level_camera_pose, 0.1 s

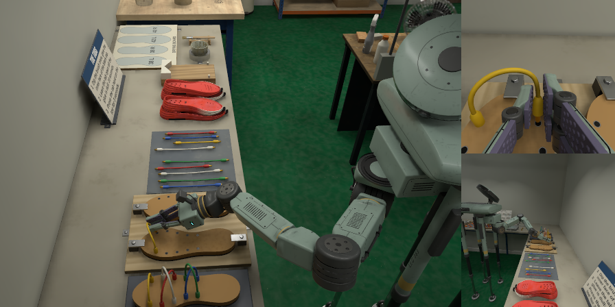R -195 951 756, -90 42 -8, -9 -1 100, 10. Base. Camera 1027, 2 66 75, 100 -3 0
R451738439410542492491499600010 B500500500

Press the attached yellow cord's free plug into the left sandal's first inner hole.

R451739439410542492491498600000
